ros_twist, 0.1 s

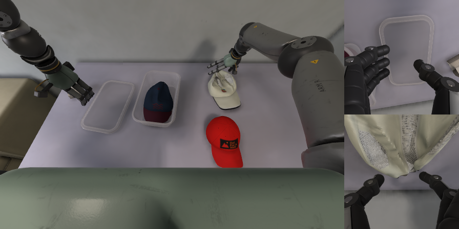R 788 -335 830, 31 3 -95, -9 100 0, 59, tips 0 -39 145, 23 102 129, 0 38 147, -23 102 129. L 453 382 984, 0 1 -100, 34 94 1, 41, tips 0 30 145, 23 -28 147, 0 -28 147, -23 -28 147. Base. Head 0 60. Camera 122 1 1413, 50 0 -87, 0 -100 0

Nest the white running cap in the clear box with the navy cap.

right_twist: {linear: {x: 0.029, y: 0.063, z: -0.048}, angular: {x: 0.09, y: -0.26, z: 0.26}}
right_gripper: {position: 0.070}
right_thumb: {thumb_x: 0.000, thumb_y: -0.040, thumb_z: 0.000}
right_index: {index_x: 0.000, index_y: 0.000, index_z: 0.000}
right_middle: {middle_x: 0.000, middle_y: 0.040, middle_z: 0.000}
right_ring: {ring_x: 0.000, ring_y: 0.000, ring_z: 0.000}
left_twist: {linear: {x: 0.000, y: 0.003, z: -0.001}, angular: {x: 0.00, y: 0.00, z: 0.00}}
left_gripper: {position: 0.040}
left_thumb: {thumb_x: 0.000, thumb_y: 0.000, thumb_z: 0.000}
left_index: {index_x: 0.000, index_y: 0.000, index_z: 0.000}
left_middle: {middle_x: 0.000, middle_y: 0.000, middle_z: 0.000}
left_ring: {ring_x: 0.000, ring_y: 0.000, ring_z: 0.000}
cmd_vel: {linear: {x: 0.000, y: 0.000}, angular: {z: 0.00}}
head: {pan: 0.00, tilt: 0.00}
